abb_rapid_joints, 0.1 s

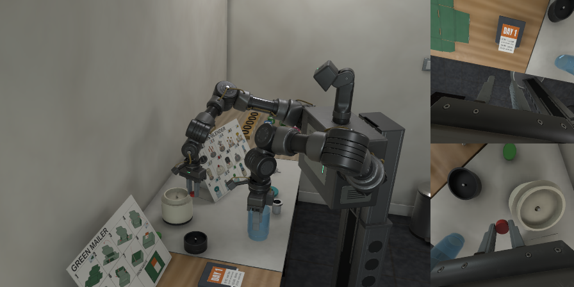R joints 108 13 -121 83 -65 21 -64, 590 -156 166, 0 0 -100, 68 -73 0, 26. L joints 139 42 -125 121 -73 30 -43, 441 311 322, 0 0 -100, -44 -90 0, 34. Torso joints 741. Base. Camera 748 1369 1092, -15 -90 -42, -99 16 0
T_ROB_R: MoveAbsJ [108.0,13.3,-121.3,82.7,-65.2,20.8,-63.7], vmax, fine, tool0;
T_ROB_R: g_MoveTo 26.3;
T_ROB_L: MoveAbsJ [139.0,41.6,-124.6,121.1,-72.9,30.2,-43.2], vmax, fine, tool0;
T_ROB_L: g_MoveTo 34.5;
Set_torso [741.1];
Set_base [0.0,0.0,0.0];

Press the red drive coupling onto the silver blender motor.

T_ROB_R: MoveAbsJ [108.0,13.1,-126.0,71.0,-65.2,26.5,-74.7], vmax, fine, tool0;
T_ROB_R: g_MoveTo 0.2;
T_ROB_L: MoveAbsJ [139.0,41.6,-124.6,121.0,-72.9,30.2,-43.3], vmax, fine, tool0;
